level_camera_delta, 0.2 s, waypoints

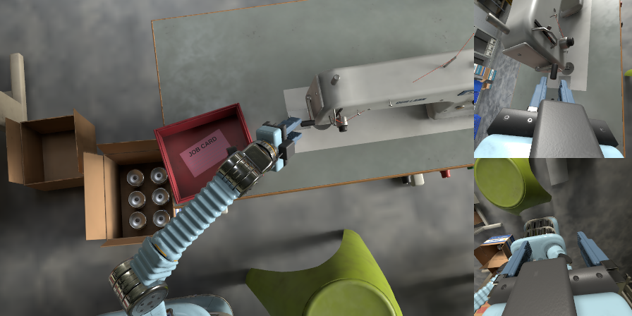R 207 1011 -601, 0 100 0, 14 0 -99, 94. L 132 1023 255, 57 59 56, 11 63 -77, 26. Camera 1962, 0 98 18, 100 0 0

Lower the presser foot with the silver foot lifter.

R500500500 L515513514503501499497
